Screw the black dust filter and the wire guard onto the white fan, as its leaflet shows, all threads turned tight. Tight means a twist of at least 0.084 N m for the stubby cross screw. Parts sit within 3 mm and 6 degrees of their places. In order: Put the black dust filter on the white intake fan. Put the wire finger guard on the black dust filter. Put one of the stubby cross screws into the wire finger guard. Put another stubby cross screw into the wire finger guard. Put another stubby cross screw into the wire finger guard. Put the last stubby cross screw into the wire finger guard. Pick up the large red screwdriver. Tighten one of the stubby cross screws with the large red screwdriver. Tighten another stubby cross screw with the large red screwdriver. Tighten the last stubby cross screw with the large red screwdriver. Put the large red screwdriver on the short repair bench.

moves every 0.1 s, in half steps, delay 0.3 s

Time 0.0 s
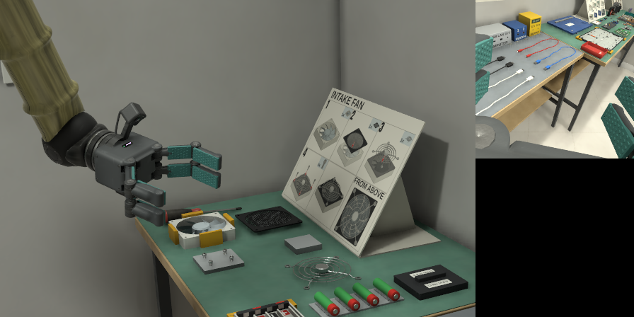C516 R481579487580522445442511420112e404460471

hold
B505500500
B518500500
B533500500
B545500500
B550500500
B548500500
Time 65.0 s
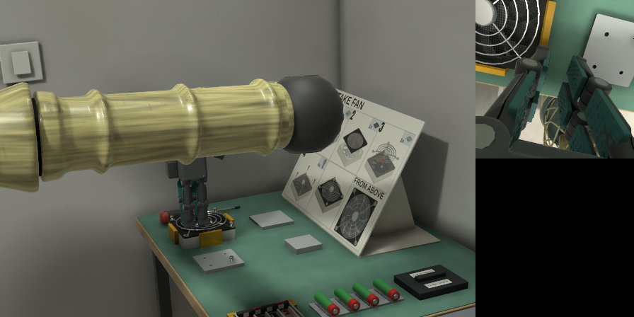C516 R470636615501600501529501404020e522559505

R520542472e506518471
R506534492
hold
R500502500
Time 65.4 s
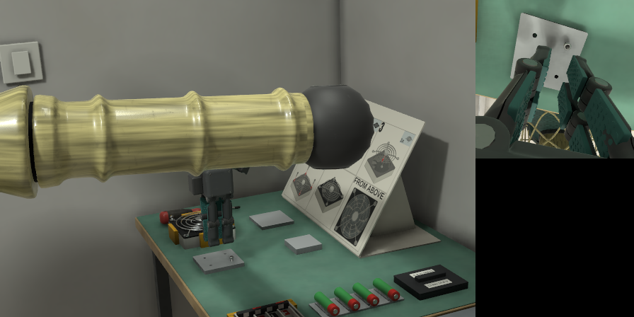C516 R484641595500600501535501406020e527559486

hold
hold
R499500501
hold
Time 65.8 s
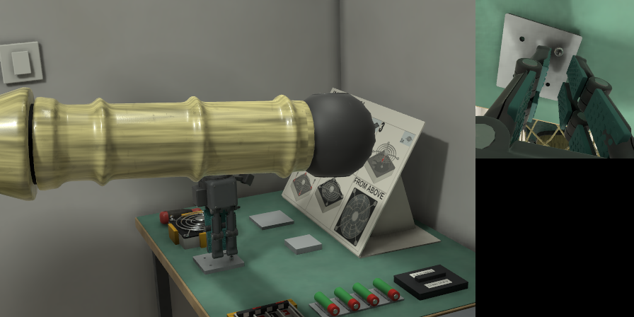C516 R484645594500600500535500406020e527561485

R497500503
hold
hold
hold
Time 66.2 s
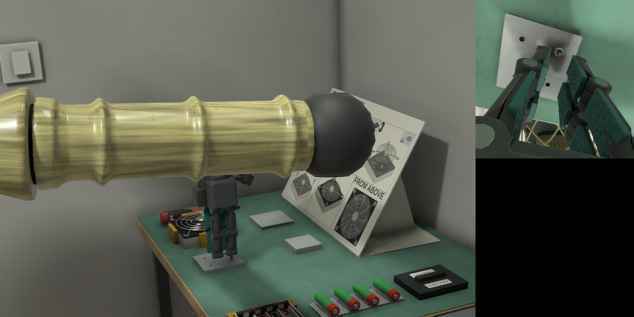C516 R484645594500600500535500406020e527561486

R500510500
R500522500
R500524500
R499516501e499516499
R499508501e499512501
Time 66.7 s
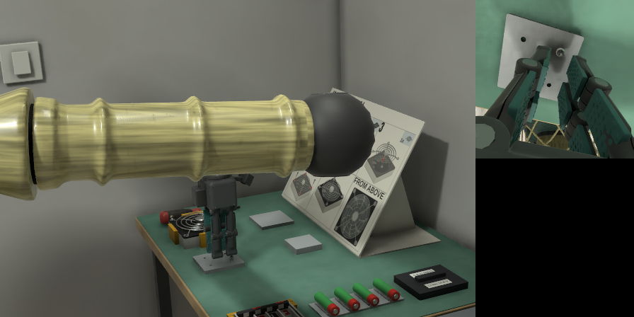C516 R484646595500600500535500406020e527562486

hold
hold
R500498500500498500480
hold
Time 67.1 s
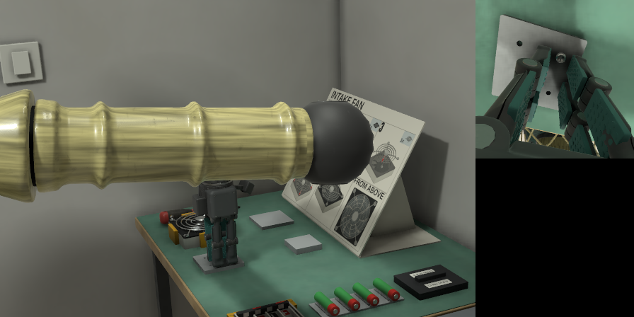C516 R484650595500600500535500406020e527564486

hold
R497500500
hold
hold
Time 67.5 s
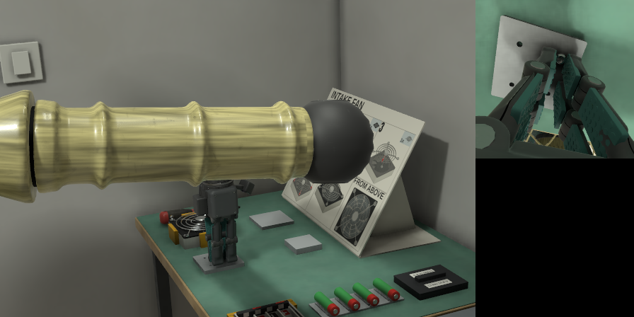C516 R484650595500600500536500407010e527564486

hold
hold
R500500500
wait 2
R501478499
R497454503e503476497
R480442520500498500500e499476514
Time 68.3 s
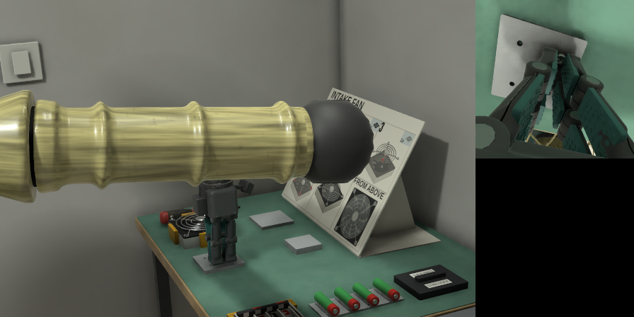C516 R484650595500600500536500407008e527564486

R461446537500492500500e490480543
R442466559500488500500e481484570
R430488572500486500500e472498589
R424502575500484500500e466506594
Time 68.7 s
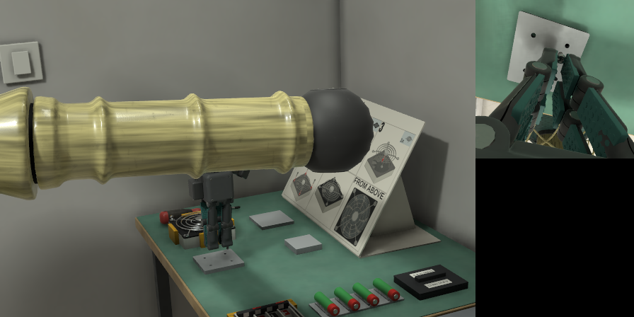C516 R482640597500600500537500407008e527560487

R430502569500486500500e466506583
R444508552500488500500e470508566
R464514535501492499500e481514538
R482512516e492508515
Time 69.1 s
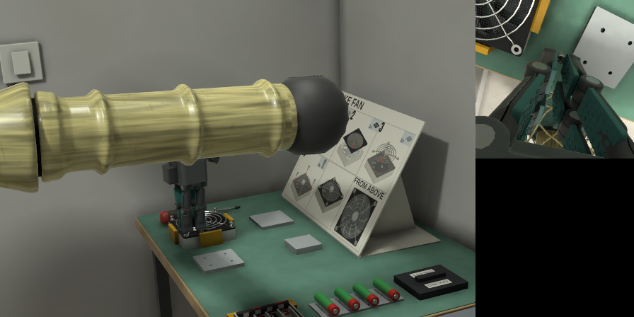C516 R467638612500600500547500412008e522559505

hold
R500498500
hold
hold
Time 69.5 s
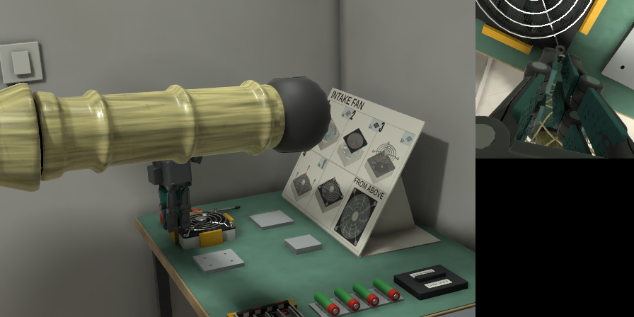C516 R460640619500600500551500414008e517561515

hold
R500510500
R500518500
R500518500
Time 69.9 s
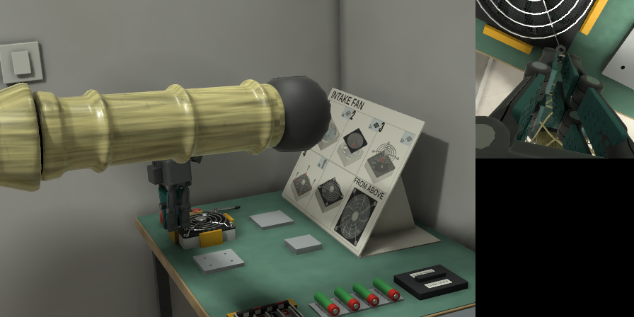C516 R460640619500600500551500414008e517561515

R502512499
R500508500
R498508501
hold
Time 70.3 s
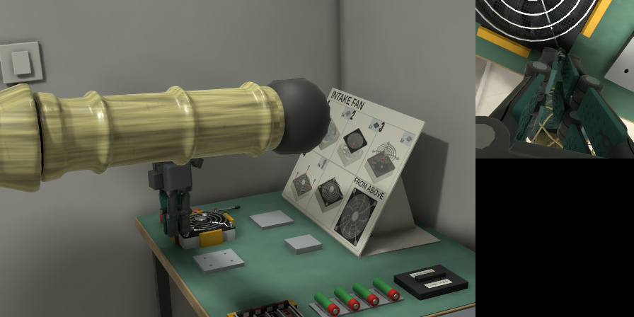C516 R460643619500600500551500414008e517562515

hold
R500506500
hold
hold
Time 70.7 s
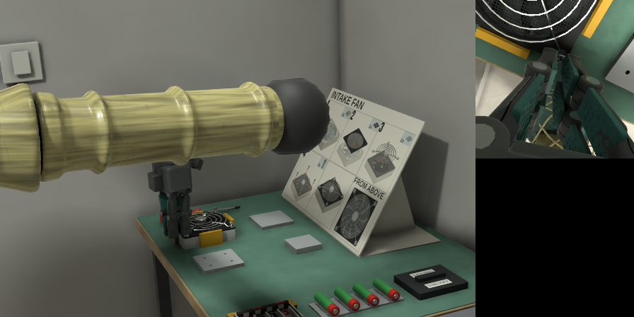C516 R460644619501600500551500414008e516562516

hold
R501504501
Re500512497
hold
R500502500
R497498500
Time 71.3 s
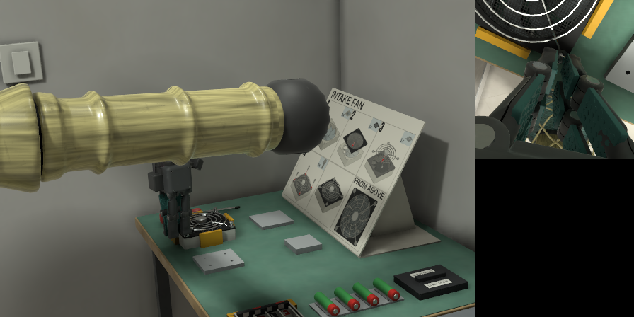C516 R460644619501600500551500414008e516562516

hold
R499498498
hold
R501498499
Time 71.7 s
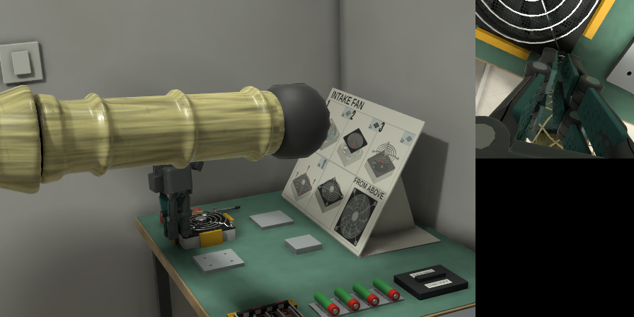C516 R460644619500600500551500414008e516563515

hold
hold
R501500502500500500500
hold
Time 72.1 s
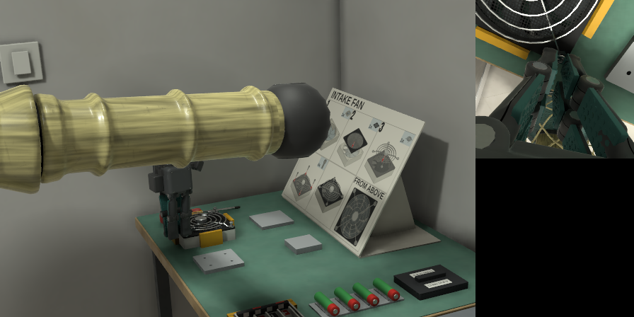C516 R460644619500600500551500414008e516563515

hold
R500500500
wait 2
R499500501
hold
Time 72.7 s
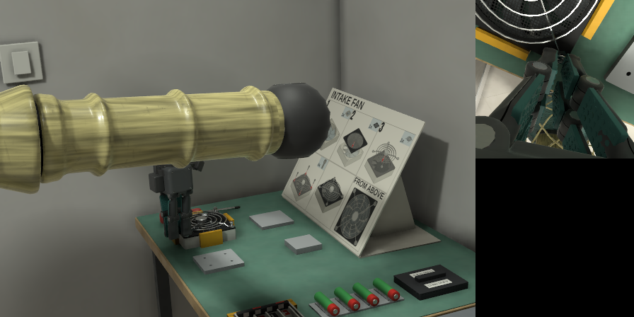C516 R461644619500600500551500414008e517563515

hold
R499500499
R499500499500500500510
R500500500500500500507
R500500500
hold
R500496500
R499480501
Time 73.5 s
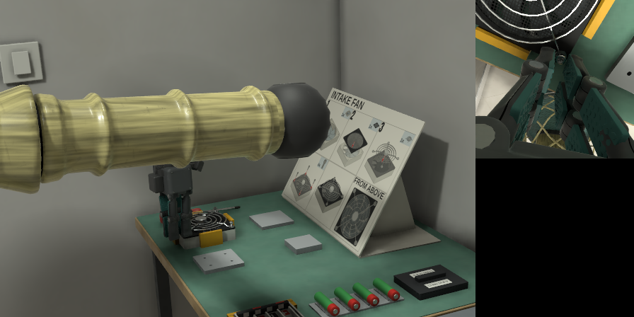C516 R460644619500600500551500414015e516563515

R498460507501500499533e501478501
R495446528505504490500e490464525
R491446553508508479500e476454551
R485464577512512471500
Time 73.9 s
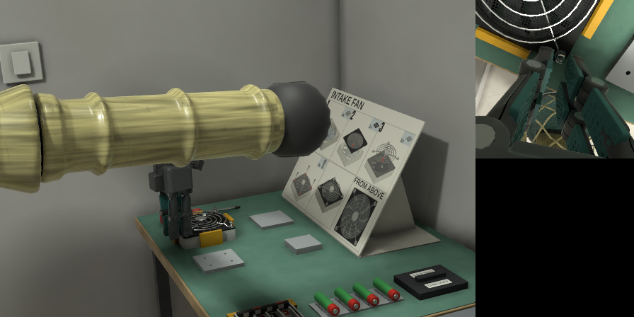C516 R460643619500600500551500414015e517562515

R484482591515514466500
R482490598518516463500e436476594
R482494598518516463500
R484496597518514463500e420490594
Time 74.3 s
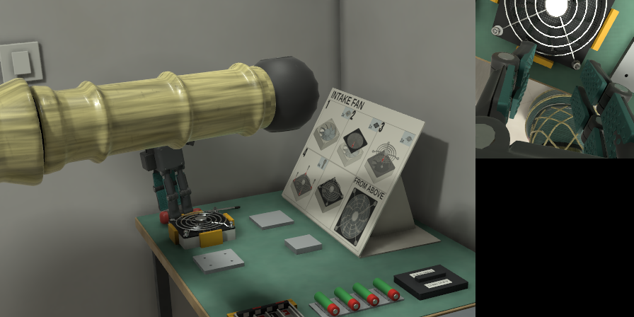C516 R459633629513599506547499412048e512553525

R486502593516512464500
R493524570513510472500e432510568
R503544548508508482500
R510546523505504490500
